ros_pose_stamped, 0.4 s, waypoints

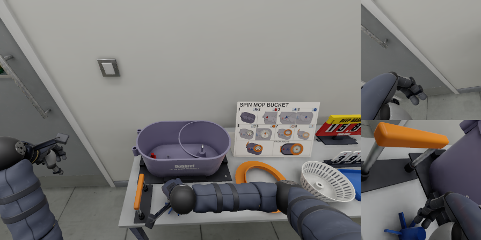R 377 -10 42, -4 -19 -98, 88 45 -13, 33, tips 15 23 124, 24 71 125, 6 71 125, -10 40 66, -21 39 60. L 469 379 222, 0 -1 -100, -92 -39 0, 47, tips 15 -16 124, 24 -78 125, 6 -78 125, -10 -40 66, -21 -38 59. Base. Camera 135 -9 675, 76 -8 -65, -11 -99 0
right_pose: {position: {x: 0.3768, y: -0.0101, z: 0.0425}, orientation: {x: 0.514, y: 0.852, z: -0.094, w: 0.031}}
right_gripper: {position: 0.0326}
right_thumb: {thumb_x: 0.0150, thumb_y: 0.0233, thumb_z: 0.1245}
right_index: {index_x: 0.0238, index_y: 0.0706, index_z: 0.1253}
right_middle: {middle_x: 0.0059, middle_y: 0.0711, middle_z: 0.1254}
right_ring: {ring_x: -0.0100, ring_y: 0.0397, ring_z: 0.0661}
right_little: {little_x: -0.0211, little_y: 0.0391, little_z: 0.0599}
left_pose: {position: {x: 0.4692, y: 0.3785, z: 0.2221}, orientation: {x: 0.834, y: -0.551, z: 0.001, w: 0.003}}
left_gripper: {position: 0.0471}
left_thumb: {thumb_x: 0.0152, thumb_y: -0.0159, thumb_z: 0.1241}
left_index: {index_x: 0.0238, index_y: -0.0779, index_z: 0.1254}
left_middle: {middle_x: 0.0061, middle_y: -0.0780, middle_z: 0.1250}
left_ring: {ring_x: -0.0098, ring_y: -0.0402, ring_z: 0.0661}
left_little: {little_x: -0.0213, little_y: -0.0385, little_z: 0.0592}
base: {forward: 0.0000, left: 0.0000, turn_left: 0.000}

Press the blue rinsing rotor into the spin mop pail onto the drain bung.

right_pose: {position: {x: 0.3769, y: -0.0102, z: 0.0427}, orientation: {x: 0.514, y: 0.852, z: -0.094, w: 0.031}}
right_gripper: {position: 0.0180}
right_thumb: {thumb_x: 0.0150, thumb_y: 0.0300, thumb_z: 0.1245}
right_index: {index_x: 0.0238, index_y: 0.0626, index_z: 0.1253}
right_middle: {middle_x: 0.0058, middle_y: 0.0631, middle_z: 0.1254}
right_ring: {ring_x: -0.0100, ring_y: 0.0397, ring_z: 0.0662}
right_little: {little_x: -0.0208, little_y: 0.0391, little_z: 0.0599}
left_gripper: {position: 0.0473}
left_thumb: {thumb_x: 0.0153, thumb_y: -0.0159, thumb_z: 0.1241}
left_index: {index_x: 0.0238, index_y: -0.0786, index_z: 0.1254}
left_middle: {middle_x: 0.0060, middle_y: -0.0784, middle_z: 0.1248}
left_ring: {ring_x: -0.0099, ring_y: -0.0401, ring_z: 0.0656}
left_little: {little_x: -0.0206, little_y: -0.0386, little_z: 0.0589}
